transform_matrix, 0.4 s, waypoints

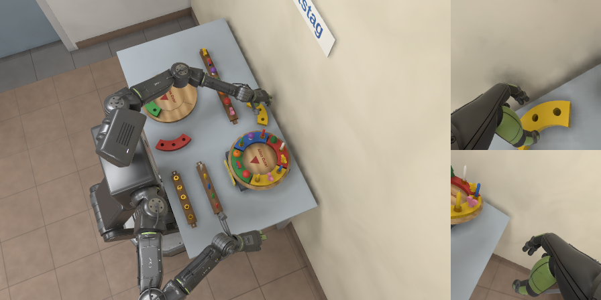R 352 -431 234, 5 -1 -100, 99 -15 5, 60, tips 15 9 125, 24 84 126, 6 84 125, -10 40 66, -21 39 60. L 684 172 61, 2 0 -100, -100 -10 -2, 62, tips 15 -8 124, 24 -85 126, 7 -86 126, -10 -41 66, -21 -39 59. Base. Camera 182 -558 1712, 14 33 -93, 93 -38 1
right matrix: 0.154 0.987 0.049 0.352 0.988 -0.153 -0.009 -0.431 -0.001 0.050 -0.999 0.234; gripper: 0.060; thumb: 0.015 0.009 0.125; index: 0.024 0.084 0.126; middle: 0.006 0.084 0.125; ring: -0.010 0.040 0.066; little: -0.021 0.039 0.060
left matrix: 0.098 -0.995 0.018 0.684 -0.995 -0.098 0.003 0.172 -0.002 -0.019 -1.000 0.061; gripper: 0.062; thumb: 0.015 -0.008 0.124; index: 0.024 -0.085 0.126; middle: 0.007 -0.086 0.126; ring: -0.010 -0.041 0.066; little: -0.021 -0.039 0.059
base: 0.000 0.000 0.000

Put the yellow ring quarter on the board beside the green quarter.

right matrix: 0.154 0.987 0.049 0.352 0.988 -0.153 -0.010 -0.431 -0.002 0.050 -0.999 0.234; index: 0.024 0.085 0.126; middle: 0.006 0.085 0.125; ring: -0.010 0.040 0.065
left matrix: 0.096 -0.995 0.021 0.685 -0.995 -0.096 0.000 0.174 0.002 -0.021 -1.000 0.023; gripper: 0.063
